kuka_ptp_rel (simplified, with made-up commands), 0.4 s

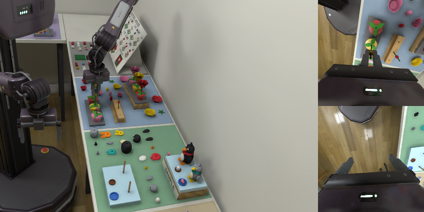R joints -10 2 -2 117 5 -107 43, 389 -224 174, 0 0 -100, 71 71 0, 110. L joints 79 47 -119 119 -60 -24 125, 309 178 125, -1 0 -100, 54 84 -1, 11. Torso joints 877. Base. Camera 1048 -773 975, -32 74 -59, 85 49 16

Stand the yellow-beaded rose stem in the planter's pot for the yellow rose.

L: PTP_REL {A1 -0.64, A2 -0.60, A3 -0.05, A4 -0.85, A5 0.53, A6 -0.22, A7 -0.29}
L: GRIP(9.2)
